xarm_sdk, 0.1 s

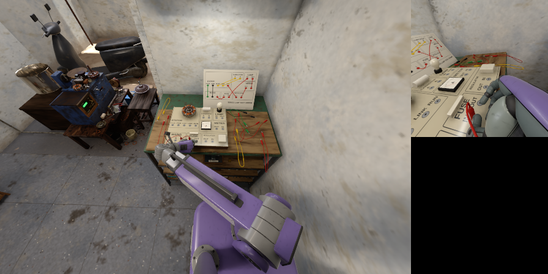R 518 297 936, 75 0 -67, 0 -100 0, 7, tips 18 29 104, 18 66 105, 6 36 87, -9 32 78, -18 32 70. Base. Head 2 55. Camera 28 175 1666, 58 2 -82, 4 -100 0
arm.set_servo_cartesian([517.6, 296.6, 935.6, -179.7, -48.2, -0.4])
arm.set_gripper_position(63)
arm.move_thumb(17.8, 29.3, 104.4)
arm.move_index(17.8, 66.4, 105.2)
arm.move_middle(6.5, 36.1, 86.6)
arm.move_ring(-8.6, 31.5, 78.5)
arm.move_little(-18.3, 32.4, 70.5)
base.move(0.0, 0.0, 0.0)
head.move(2.2, 54.6)

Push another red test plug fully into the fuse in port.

arm.set_servo_cartesian([491.9, 301.0, 945.4, -179.7, -48.2, -0.4])
arm.move_thumb(18.0, 29.2, 104.4)
arm.move_index(17.8, 65.4, 105.2)
arm.move_middle(6.1, 36.0, 86.4)
arm.move_ring(-8.6, 30.6, 77.0)
arm.move_little(-18.1, 32.7, 70.5)
